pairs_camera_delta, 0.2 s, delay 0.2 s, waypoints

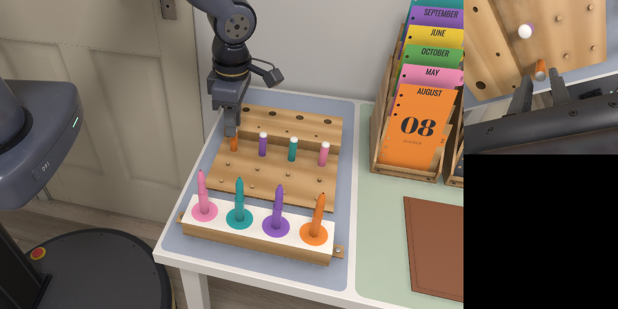R 3 -59 750, 2 73 68, -26 66 -70, 26. Base. Camera 537, -2 -73 -69

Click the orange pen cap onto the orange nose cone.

position x=+0 y=+16 z=+15 rotation rx=-0.3 ry=+0.7 rz=+0.5 | base forward=-1 left=+0 turn_left=+0.0
